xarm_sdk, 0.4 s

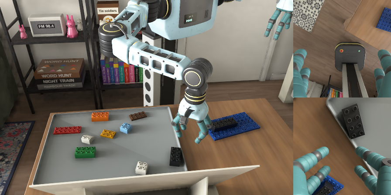R 510 -371 78, 0 0 -100, -89 -46 0, 43, tips 19 -29 131, 19 29 131, -19 30 131, -19 -29 131. L 454 114 287, 0 0 -100, 0 -100 0, 112, tips 19 66 131, 19 -66 131, -19 -66 131, -19 66 131. Base. Camera 938 -831 655, -67 46 -58, 57 82 -1
right.set_servo_cartesian([510.0, -370.6, 77.8, 180.0, 0.2, -62.6])
right.set_gripper_position(324)
right.move_thumb(18.7, -29.3, 131.0)
right.move_index(18.6, 29.5, 131.4)
right.move_middle(-18.6, 29.7, 130.5)
right.move_ring(-18.6, -29.5, 130.6)
left.set_servo_cartesian([453.6, 114.4, 287.5, -180.0, 0.1, 0.0])
left.set_gripper_position(850)
left.move_thumb(18.6, 66.1, 131.0)
left.move_index(18.6, -66.1, 131.0)
left.move_middle(-18.6, -66.1, 131.0)
left.move_ring(-18.6, 66.1, 131.0)
base.move(0.0, 0.0, 0.0)

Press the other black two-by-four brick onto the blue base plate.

right.set_servo_cartesian([514.7, -434.1, 61.2, 180.0, 0.0, -44.1])
right.move_thumb(18.7, -29.0, 130.8)
right.move_index(18.6, 29.4, 131.4)
right.move_middle(-18.6, 30.0, 130.5)
right.move_ring(-18.6, -29.7, 130.6)
left.set_servo_cartesian([453.5, 114.3, 287.4, -179.9, 0.1, 0.0])
base.move(-0.1, 0.2, 0.0)
